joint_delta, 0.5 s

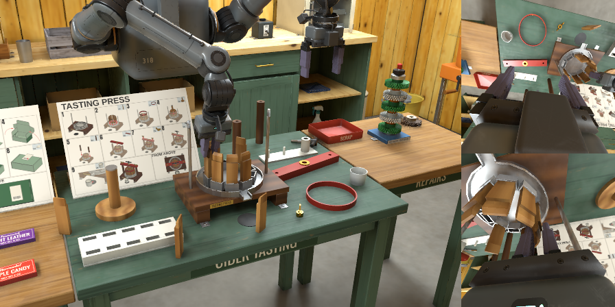R joints 116 -3 -131 84 -51 49 -3, 446 3 953, -34 0 -94, 0 -100 0, 21. L joints 145 32 -140 89 -78 44 131, 517 315 1175, 0 0 -100, 0 -100 0, 94. Torso joints 549. Base. Camera 1594 -433 1518, -83 36 -42, 40 92 1

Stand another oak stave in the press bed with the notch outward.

R517498499488491525490500
